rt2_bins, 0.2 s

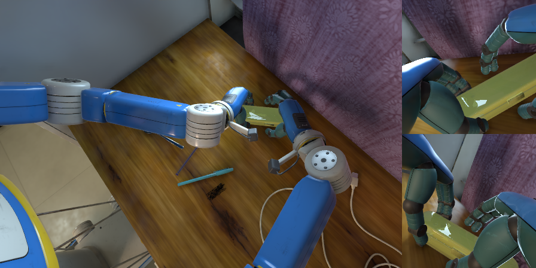R 661 -145 31, 1 51 -86, 68 63 38, 61, tips 15 9 125, 21 85 126, 4 85 125. L 631 -97 18, 25 -24 -94, -80 -60 -6, 38, tips 16 -20 124, 20 -72 125, 3 -72 125. Camera 397 -269 640, 16 33 -93, 73 -68 -12

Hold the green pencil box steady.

0 127 129 127 128 128 128 92 128 128 128 128 128 128 128 128 128 127 128 128 128 128 128 194 128 128 128 128 128 128 128 128 128
